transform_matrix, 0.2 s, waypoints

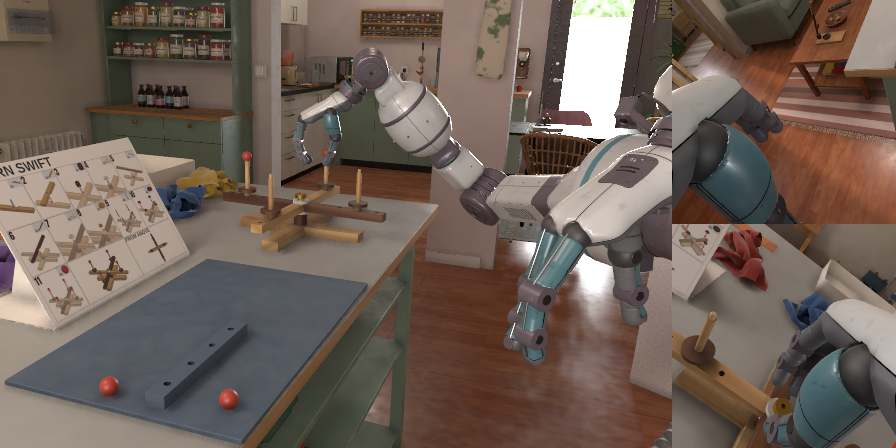R 405 -849 1062, 2 -2 -100, 73 -68 3, 30, tips 22 33 153, 34 83 155, 9 83 155. L 585 138 1089, 0 0 -100, -100 0 0, 119, tips 21 14 152, 30 -130 154, 6 -130 154. Base. Camera 1025 494 1331, -43 -86 -28, -90 44 3
right matrix: 0.685 0.728 0.023 0.405 0.729 -0.685 -0.023 -0.849 -0.001 0.033 -0.999 1.062; gripper: 0.030; thumb: 0.022 0.033 0.153; index: 0.034 0.083 0.155; middle: 0.009 0.083 0.155
left matrix: 0.001 -1.000 -0.001 0.585 -1.000 -0.001 0.001 0.138 -0.001 0.001 -1.000 1.089; gripper: 0.119; thumb: 0.021 0.014 0.152; index: 0.030 -0.130 0.154; middle: 0.006 -0.130 0.154
base: 0.000 0.000 0.000

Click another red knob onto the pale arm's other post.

right matrix: 0.660 0.751 0.023 0.437 0.751 -0.660 -0.008 -0.799 0.009 0.023 -1.000 1.052; thumb: 0.022 0.032 0.153; index: 0.033 0.084 0.154
left matrix: 0.000 -1.000 -0.001 0.585 -1.000 0.000 0.000 0.138 0.000 0.001 -1.000 1.089
